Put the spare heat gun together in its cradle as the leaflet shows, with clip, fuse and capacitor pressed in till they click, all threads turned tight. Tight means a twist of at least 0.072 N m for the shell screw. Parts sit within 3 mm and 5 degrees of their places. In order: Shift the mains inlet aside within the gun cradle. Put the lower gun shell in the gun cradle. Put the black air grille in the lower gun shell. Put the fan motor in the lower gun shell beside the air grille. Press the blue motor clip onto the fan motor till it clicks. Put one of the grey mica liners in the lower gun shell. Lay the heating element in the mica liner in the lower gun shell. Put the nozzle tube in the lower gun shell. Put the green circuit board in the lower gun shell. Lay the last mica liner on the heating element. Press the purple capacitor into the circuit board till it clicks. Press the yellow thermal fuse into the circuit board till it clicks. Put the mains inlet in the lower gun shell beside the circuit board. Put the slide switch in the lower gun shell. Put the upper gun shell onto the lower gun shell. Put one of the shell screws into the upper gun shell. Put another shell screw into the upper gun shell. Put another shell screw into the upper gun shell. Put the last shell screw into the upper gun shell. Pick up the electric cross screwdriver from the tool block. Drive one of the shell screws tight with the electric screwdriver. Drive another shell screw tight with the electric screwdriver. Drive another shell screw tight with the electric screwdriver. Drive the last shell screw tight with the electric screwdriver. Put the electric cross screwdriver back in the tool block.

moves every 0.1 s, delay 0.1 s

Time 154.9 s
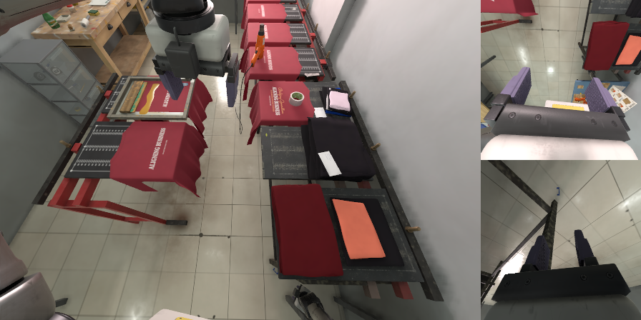C562 R580784191500600500443500418045e581657178 L483553311500600500599500484094e406523289 E510562

E499500
E487501
E463503
E433505
E403508
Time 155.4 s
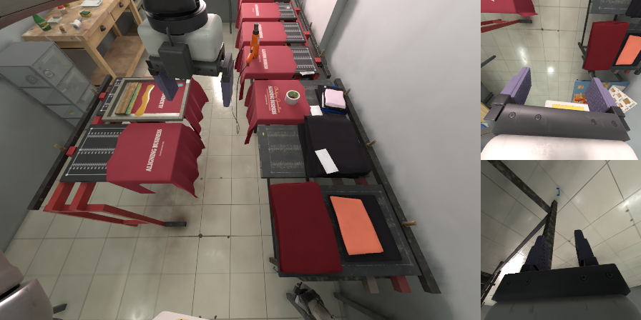C562 R582784195500600500447500415045e584657183 L479553310500600500599500489094e403523284 E507562

E377509
E356511
E344512
E340512
E344512
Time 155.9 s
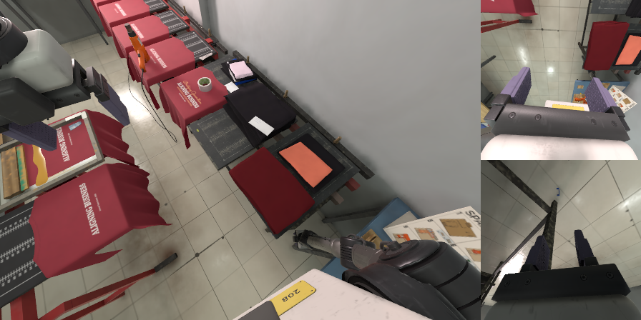C565 R588783254500600500510500400045e598656245 L437552282500600500585500552094e393522215 E469565

E357511
E378509
E405507
E438504
hold
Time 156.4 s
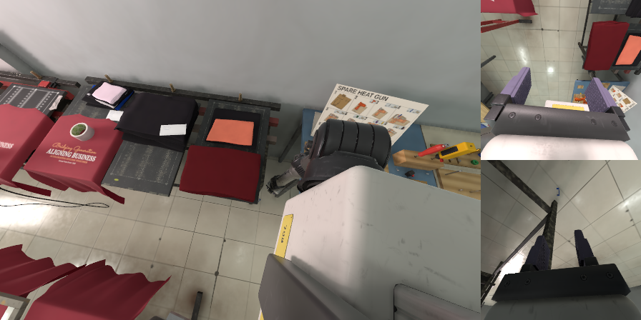C568 R552782310500600500575500434045e565655310 L422551227500600500527500596094e434521148 E427568

hold
hold
hold
hold
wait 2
R498502502500502500500
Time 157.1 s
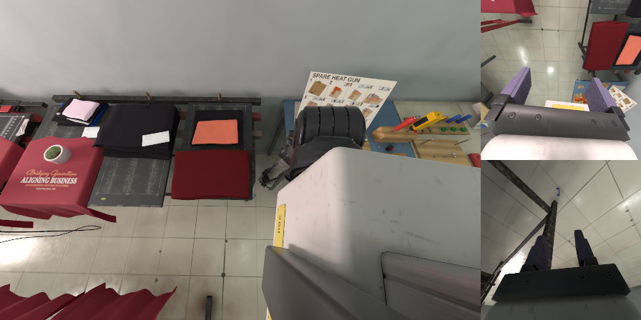C569 R543782315500600500582500443045e556655317 L423551219500600500516500599094e445521141 E420569

R496503503500505500500
R494503503500506500500
R494503503500506500500
R494503503500506500500
R495503503500505500500
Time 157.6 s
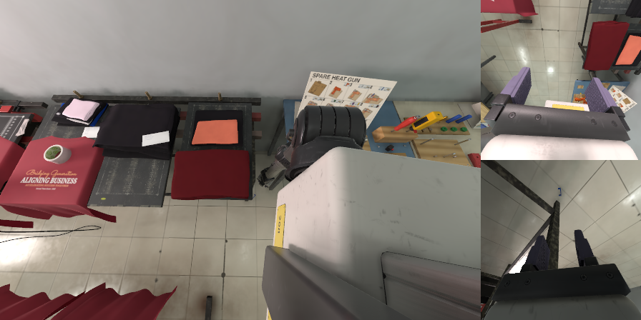C569 R541784317500600500576500435045e552656315 L423551219500600500516500599094e445521141 E420569

R496502503500504500500
R498501502
R499501501500501500500
hold
hold
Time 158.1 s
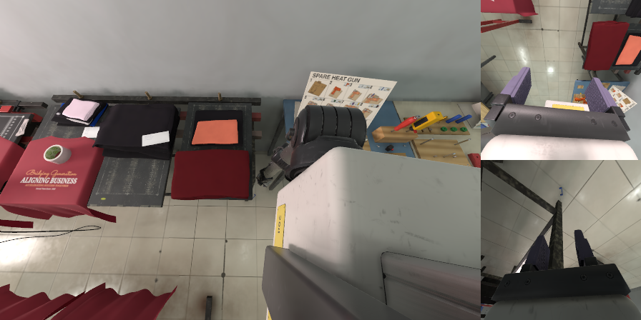C569 R539784318500600500573500431045e548657314 L423551219500600500516500599094e445521141 E420569

hold
hold
R500501500e501501501 L500502500
R500504500e501504501 L500505500e500505500
R500508501e501508500 L500508500e500508500
R500512501e500512500 L500511500e500511500
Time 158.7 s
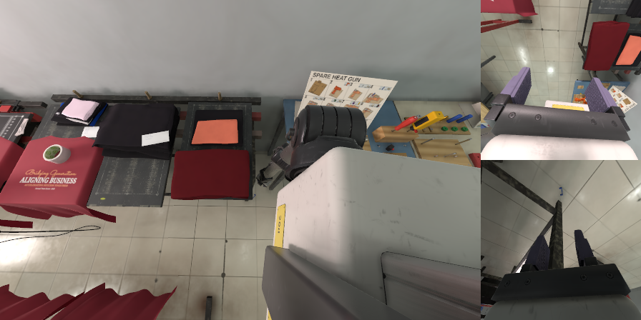C569 R539784318500600500573500432045e548656314 L423551219500600500516500599094e445521141 E420569

R500515500e500515500 L500514500e500514500
R500517500e500518501 L500517500e500518500
R500520500e497520498 L500520500e500520500
R500523500e490523493 L500523500e500521499
R500526499e483525486 L500525500e499522499
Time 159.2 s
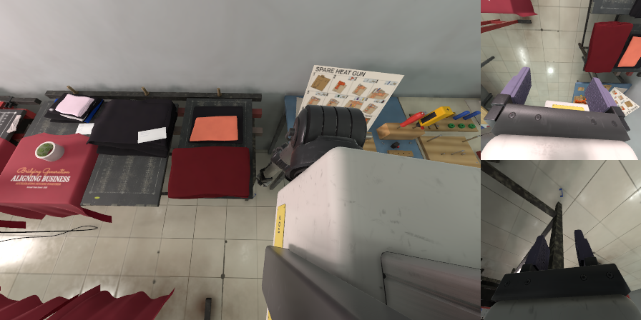C569 R539785318500600500573500431045e548656314 L423552219500600500516500599094e445520141 E420569

R499525500e490524491 L500524500e499523499
R499523501e499522499 L500522500e500523500
R501522501e501521501 L500521500e500521500
R500523500e499522499 L500522500e500522500
R499522499e501522500 L500522500e500522500
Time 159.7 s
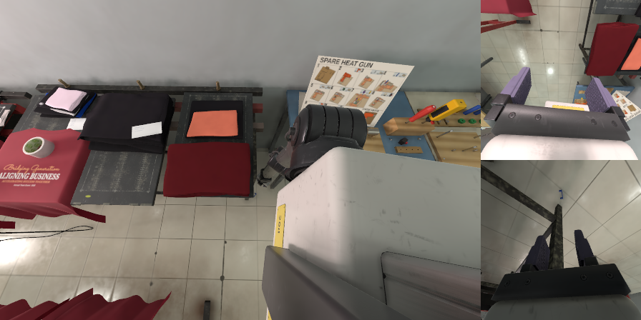C569 R539786318500600500573500432045e544657310 L423553219500600500516500599094e444520141 E420569

R500522500e501521501 L500521500e500522500
R501523501e498522498 L501523500e500522500
R500523501e498522497 L500523500e500523500
R499523499e499522496 L500523500e499523500
R500522500e503521500 L500521500e500522500
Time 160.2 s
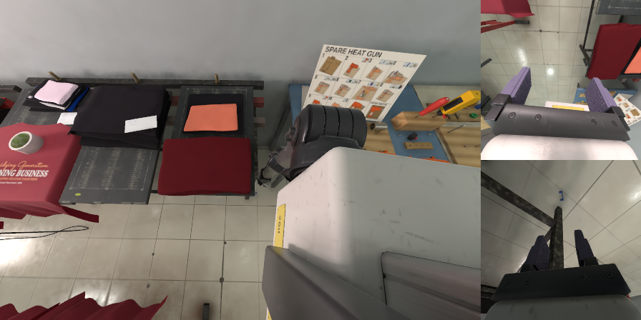C569 R539786318500600500573500431045e543657310 L423553219500600500516500599094e445520141 E420569

R501522501e502521502 L500521500e500521500
R501523501e499522500 L500522500e500522500
R499523500e498522498 L500523500e500523500
R499522499e502521501 L500522500e500522500
R500522500e500521501 L500522500e500522500
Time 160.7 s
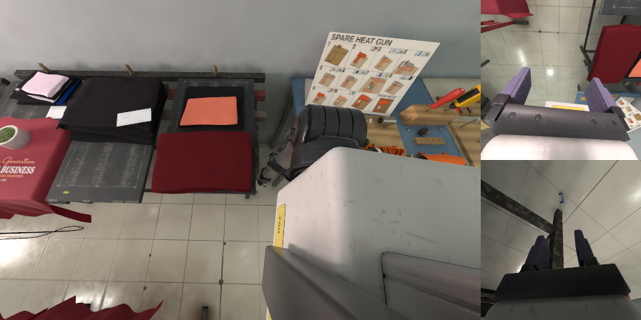C569 R539786318500600500573500431045e543657310 L423553219500600500516500599094e445520141 E420569

R501523501e498522498 L500523500e500522500
R499522500e502521501 L500522500e500522500
R500522500e501521502 L500521500e500522500
R501522501e499522500 L500522500e500522500
R500523500e498522498 L500523500e499522500
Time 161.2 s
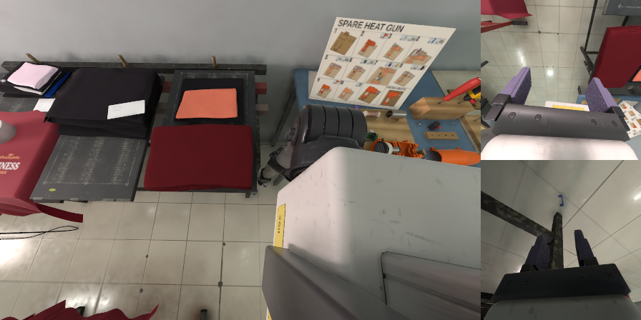C569 R539786318500600500573500432045e544657310 L423553219500600500516500599094e444520141 E420569

R500523499e499522498 L500522500e500522500
R500522500e501522500 L500522500e500522500
R500522501e501521501 L500522500e500522500
R500521501e502521502 L500521500e500522500
R500522500e499521500 L500522500e500522500
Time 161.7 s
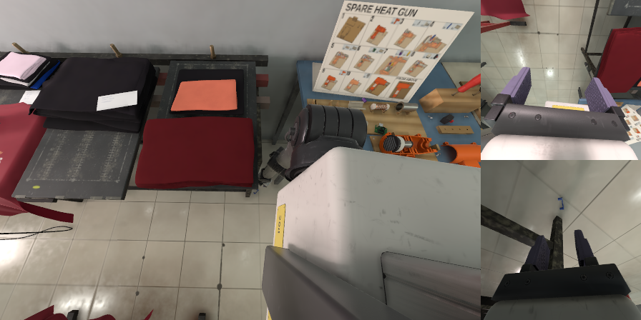C569 R539786318500600500573500432045e544657310 L423553219500600500516500599094e444520141 E420569

R500521500e501521501 L500521500e500522500
R499522499e500521501 L500521500e500521500
R500522500e499522499 L500522500e500522500
R500522500e501521501 L500522500e500522500
R500522500e500521501 L500522500e500522500
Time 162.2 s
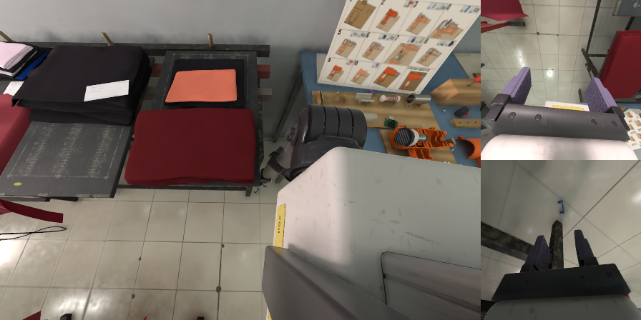C569 R539786318500600500573500432045e544657310 L423553219500600500516500599094e444520141 E420569

R500522501e500521501 L500522500e500521500
R500521500e503521503 L500521500e500522500
R500519500e506519507 L500518500e500520500
R500517500e512517511 L500517500e501519501
R500514500e514514510 L500514500e501516501
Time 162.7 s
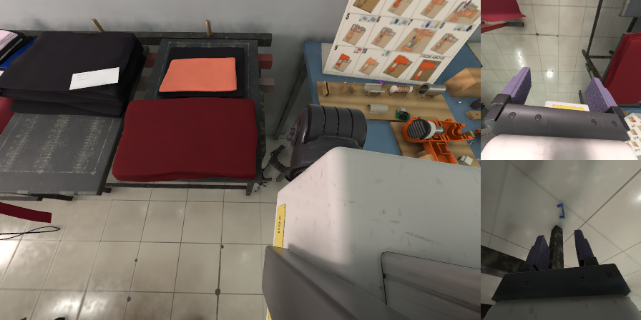C569 R539785318500600500573500432045e545657312 L423552219500600500516500599094e445520141 E420569

R501510501e507510504 L500510500e500511500
R501506500e501506500 L500507500e500507500
R499503499e499503500
Re499501500
hold
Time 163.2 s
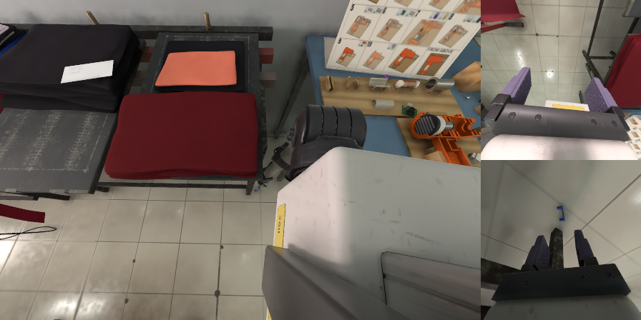C569 R539784318500600500573500431045e548657314 L423551219500600500516500599094e445521141 E420569

hold
hold
hold
R499502500e500502499 L500503500
R500507500e500507499 L500508500e500507500
R501514500e500514500 L500514500e500514500
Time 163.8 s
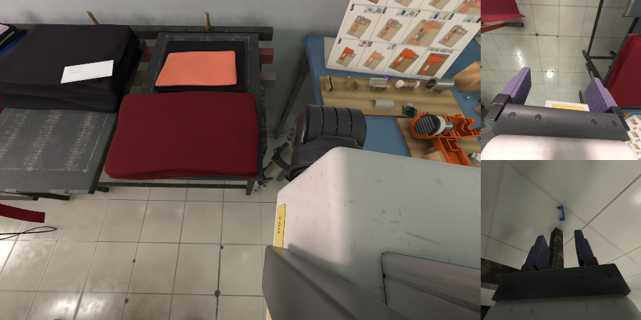C569 R539784318500600500573500432045e548657314 L423551219500600500516500599094e445521141 E420569

R500521500e495520497 L500520500e500520500
R500526500e485525490 L500525500e499523499
R499527500e484525488 L500526500e499523499
R498525500e492524493 L500524500e499523499
R500522500e501522500 L500521500e500522500
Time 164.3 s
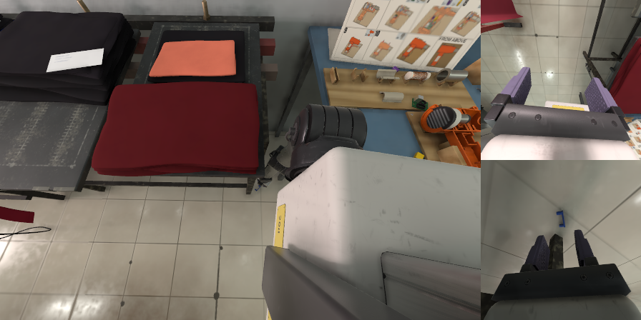C569 R539786318500600500573500431045e544658311 L423553219500600500516500599094e445522141 E420569

R501522501e500521499 L501522500e500522500
R502523501e499522497 L501523500e500522500
R499523499e501522499 L500522500e500522500
R499523499e502522500 L499522500e500522500
R500522500e501521501 L500522500e500522500
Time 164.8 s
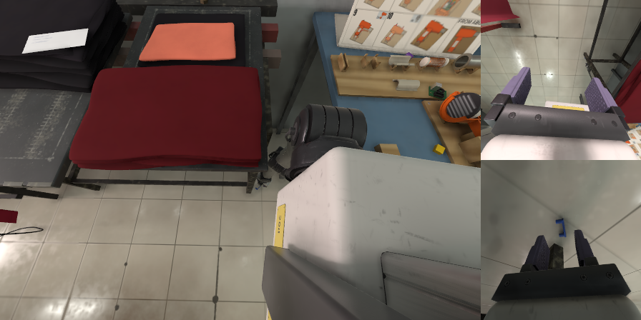C569 R539786318500600500573500432045e544658310 L423553218500600500516500599094e445521141 E420569

R501521501e503520503 L500521500e500522500
R500517501e514517513 L500517500e501520501
R500510500e517511514 L500510500e501513501
Re508504506
hold
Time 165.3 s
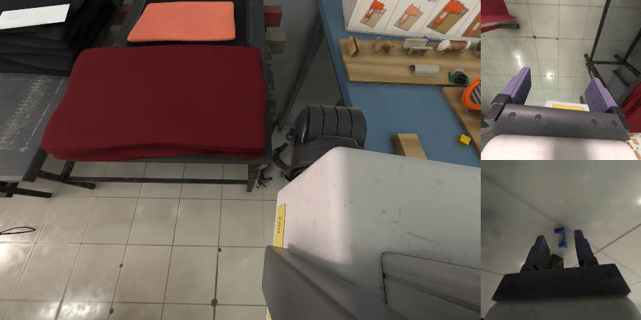C569 R539784318500600500573500431045e548657314 L423551218500600500516500599094e445521141 E420569

L499501500
hold
hold
R502502501e500502500 L501502500
R501507501e500507500 L500507500e500507500
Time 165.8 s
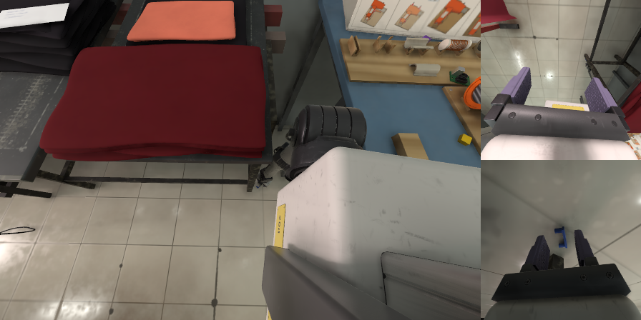C569 R539784318500600500573500431045e548657314 L423551219500600500516500599094e445521141 E420569

R500514500e500514500 L500514500e500515500
R499519499e499519500 L500519500e500519500
R500519500e500519500 L500518500e500518500
R500512500e501513501 L500511500e500512500
R501504500e501505500 L500504500
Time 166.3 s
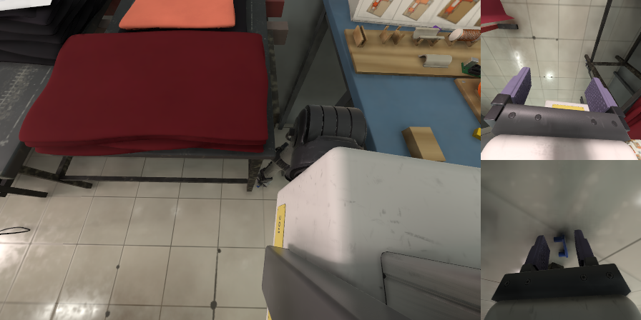C569 R539784318500600500573500431045e548657314 L423551219500600500516500599094e445521141 E420569

hold
hold
hold
hold
R499502500500501500489
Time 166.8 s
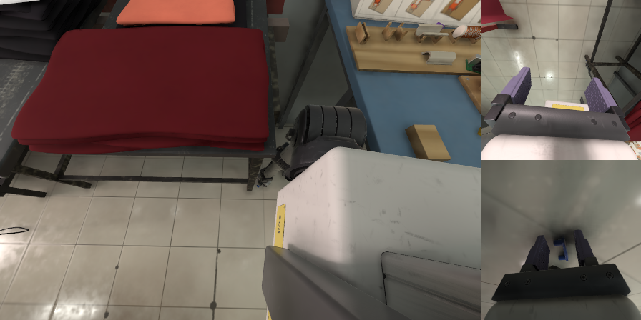C569 R539784318500600500573500431045e548657314 L423551219500600500516500599094e445521141 E420569

R498503500
R496502499
R496501499
hold
hold
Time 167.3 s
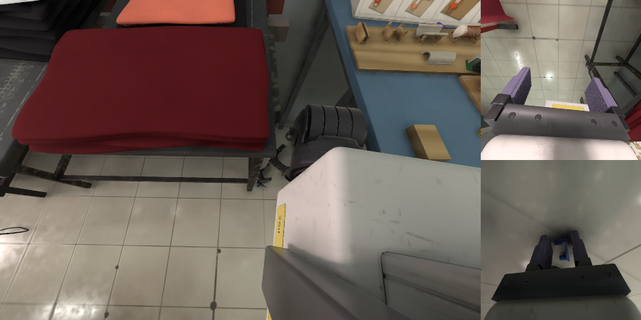C569 R538785318500600500572500431034e545658312 L423551218500600500516500599094e445521141 E420569

hold
R500501500500500500480
hold
R499500500
hold
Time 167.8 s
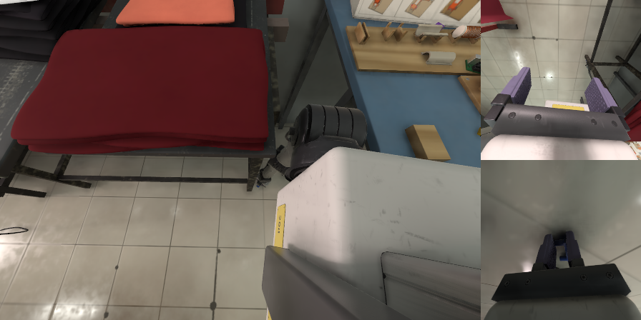C569 R538785318500600500572500431019e544658311 L423551219500600500516500599094e445521141 E420569

hold
R501500500500500500494
R500500500
hold
hold
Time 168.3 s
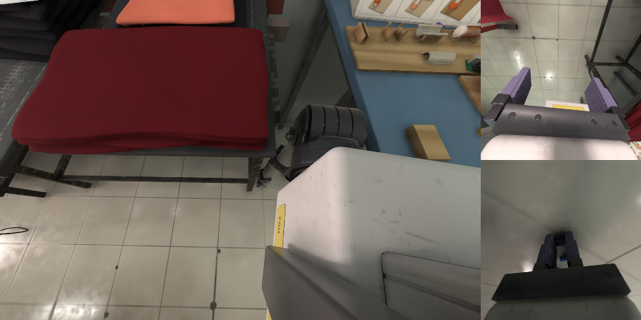C569 R538785318500600500572500431018e544658312 L423551219500600500516500599094e445521141 E420569

hold
hold
R500499500
R500497500e501497501 L500497500
R500494500e499494500 L500493500e500493500
R499490499e499490500 L500490500e500490500
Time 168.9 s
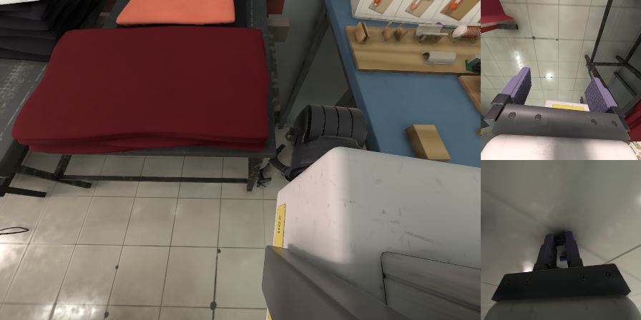C569 R538785318500600500572500431018e545658312 L423551218500600500516500599094e445521141 E420569

R499487500e500487500 L500488500e500487500
R500484500e500484499 L500485500e500484500
R501481500e501481500 L500482500e500481500
R501478500e506478504 L500478500e500479500
R500475500e513476509 L500475500e500478501
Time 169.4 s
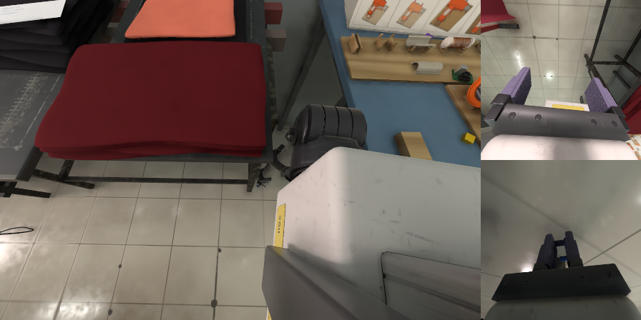C569 R538785318500600500572500431018e545658312 L423551218500600500516500599094e445521141 E420569

R500474500e515475510 L500475501e500478501
R500476500e509477506 L500477501e500479501
R500479500e502479501 L500480500e500480500
R499481499e498480499 L500481499e500480499
R499480499e499480499 L500480499e500480500
